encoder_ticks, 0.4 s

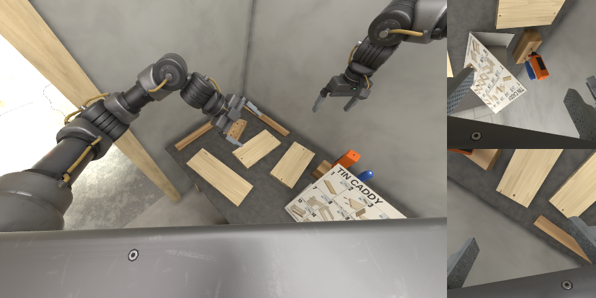R joints 114 45 -126 88 -72 17 131, 555 -418 326, 0 0 -100, 0 100 0, 110. L joints 65 12 -60 98 -71 -2 25, 465 -97 329, -13 -74 -66, 69 -54 48, 110. Torso joints 863. Base. Camera 119 -3 764, 53 -2 -85, -3 -100 0
3344,2554,616,3052,1230,2245,3540,110,2793,2186,1367,3161,1241,2022,2337,110,863,0,0,2048

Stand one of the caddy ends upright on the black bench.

3294,2564,638,3059,1306,2212,3513,108,2775,2185,1336,3117,1264,1999,2267,71,863,0,0,2048
